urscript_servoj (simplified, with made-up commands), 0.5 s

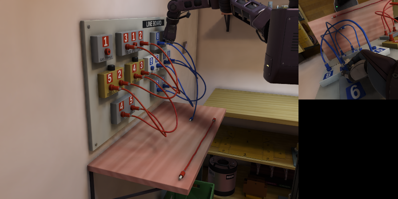R joints -50 128 28 55 113 -68 -112, 525 -554 393, 27 -76 -59, -4 61 -79, 2, tips 16 29 104, 13 50 106, 6 38 53, -9 36 47, -18 35 42. Torso joints 876. Base. Camera 298 962 547, 21 -93 -30, -98 -22 0
servoj([-0.8720, 2.2374, 0.4938, 0.9685, 1.9736, -1.1950, -1.9477])
rq_move(249)
set_thumb([0.016, 0.029, 0.104])
set_index([0.013, 0.050, 0.106])
set_middle([0.006, 0.038, 0.053])
set_ring([-0.009, 0.036, 0.047])
set_little([-0.018, 0.035, 0.042])
set_torso([0.876])
set_base([0.000, 0.000, 0.0000])

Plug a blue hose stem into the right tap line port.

servoj([-0.8996, 2.2500, 0.5057, 0.9310, 1.9884, -1.1949, -1.9669])
rq_move(255)
set_thumb([0.018, 0.054, 0.092])
set_index([0.018, 0.025, 0.092])
